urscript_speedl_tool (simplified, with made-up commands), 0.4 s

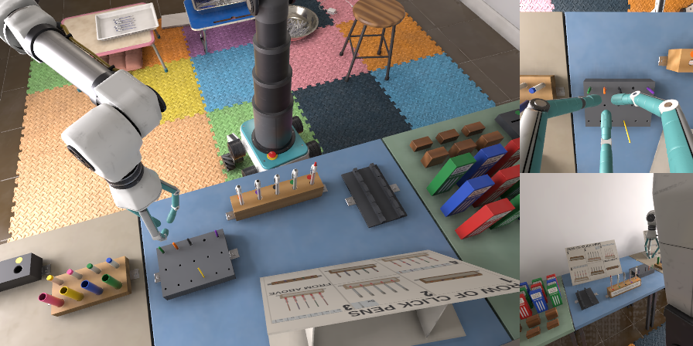R -234 638 280, 0 100 0, 97 0 -22, 16, tips 0 -14 199, 13 7 199, -13 7 200. Camera 1556, -4 84 54, 100 4 0

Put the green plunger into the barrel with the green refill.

speedl(in_tool([-0.043, -0.056, 0.100, 0.00, 0.00, 0.00]), a=5)
rq_move(231)
set_thumb([0.000, 0.000, 0.000])
set_index([0.000, 0.000, 0.000])
set_middle([0.000, 0.000, 0.000])
